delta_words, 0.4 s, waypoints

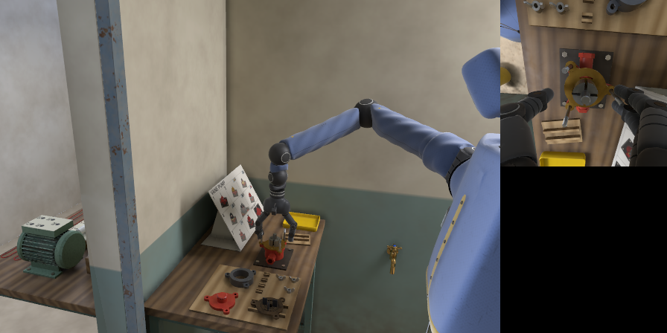R 117 774 1493, 0 100 1, -96 -1 27, 106, tips 0 -65 177, 15 63 178, -15 64 178. Base. Camera 882, 0 30 95, 100 -1 0

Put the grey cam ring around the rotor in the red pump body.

R left 22 up 53 near 30 ccw 14 open 1t500500500i500500500m500500500 B500500500
